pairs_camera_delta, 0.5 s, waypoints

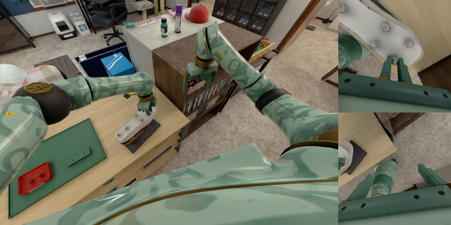R 129 -116 558, 0 56 83, 95 -25 17, 110. L -106 -4 653, 0 56 83, 25 -80 54, 15. Base. Camera 711, 0 -56 -83

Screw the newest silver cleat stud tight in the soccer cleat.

R: position x=+0 y=+1 z=-1 | L: position x=+0 y=+0 z=+0 rotation rx=-0.1 ry=+36.2 rz=+53.4 grip=-15 | base forward=+0 left=+0 turn_left=+0.0
